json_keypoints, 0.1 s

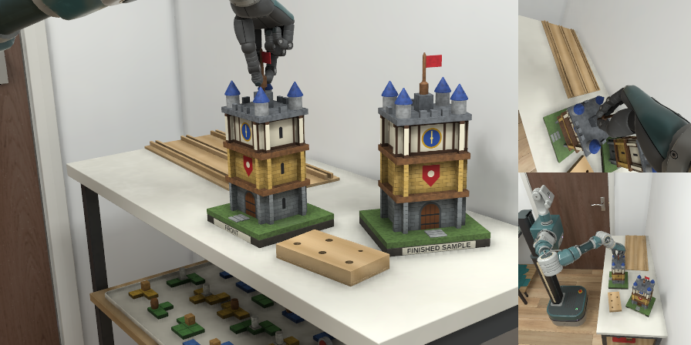R 547 -177 244, 1 -5 -100, 82 57 -2, 3, tips 15 38 124, 24 52 125, 6 60 125, -10 42 57, -22 41 52. Base. Camera -111 -1160 438, 53 80 -28, 83 -56 -4
{"arm": {"points": [545.3, -170.5, 363.7, 537.6, -183.0, 244.0, 556.4, -170.1, 243.6], "thumb": [14.7, 38.4, 124.5], "index": [23.9, 52.4, 124.9], "middle": [6.2, 60.1, 125.3], "ring": [-9.9, 42.3, 56.6], "little": [-21.7, 41.2, 51.9]}, "base": [0.0, 0.0, 0.000]}

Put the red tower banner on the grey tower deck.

{"arm": {"points": [546.5, -171.7, 356.9, 539.8, -183.4, 237.2, 556.3, -172.1, 236.9], "thumb": [14.2, 47.9, 121.0], "index": [22.8, 50.7, 124.4], "middle": [6.2, 53.6, 122.3], "ring": [-10.0, 42.1, 56.7], "little": [-21.5, 41.7, 51.4]}}
